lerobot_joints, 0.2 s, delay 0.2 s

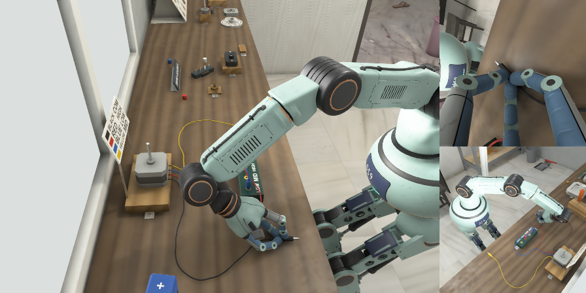R joints -20 58 54 18 100 26, 411 259 13, -73 11 -67, 66 -11 -74, 4, tips 0 -16 146, 7 0 142, -7 0 142. Torso joints 190. Base. Camera 595 759 723, -7 -77 -64, -100 9 0
{"j1.pos": -20.1, "j2.pos": 58.4, "j3.pos": 54.3, "j4.pos": 18.3, "j5.pos": 100.0, "j6.pos": 26.3, "grip.pos": 3, "thumb_x.pos": 0.0, "thumb_y.pos": -15.8, "thumb_z.pos": 146.2, "index_x.pos": 7.0, "index_y.pos": 0.4, "index_z.pos": 142.0, "middle_x.pos": -7.2, "middle_y.pos": 0.5, "middle_z.pos": 142.0, "t1.pos": 190.2, "forward.pos": 0.0, "left.pos": 0.0, "turn_left.pos": 0.0}

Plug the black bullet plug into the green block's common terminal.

{"j1.pos": -18.0, "j2.pos": 43.8, "j3.pos": 68.8, "j4.pos": 16.1, "j5.pos": 91.0, "j6.pos": 23.6, "grip.pos": 1, "thumb_x.pos": 0.0, "thumb_y.pos": -14.9, "thumb_z.pos": 146.3, "index_x.pos": -5.1, "index_y.pos": -1.5, "index_z.pos": 134.8, "middle_x.pos": 5.6, "middle_y.pos": -1.5, "middle_z.pos": 134.7, "t1.pos": 190.3, "forward.pos": 0.0, "left.pos": 0.2, "turn_left.pos": 0.0}
